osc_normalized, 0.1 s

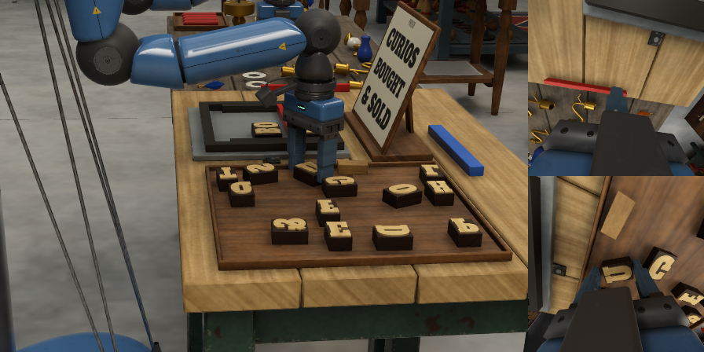R 443 -256 27, 0 0 -100, 42 -91 0, 60. L 520 250 82, 0 0 -100, -99 13 0, 0. Base. Camera 39 -1546 536, 23 90 -36, 97 -24 2

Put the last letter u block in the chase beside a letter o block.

[0.006, -0.010, -0.003, 0.000, 0.000, 0.000, 0.11, 0.000, 0.000, 0.000, 0.000, 0.000, 0.000, 1.00, 0.000, 0.000, 0.000]
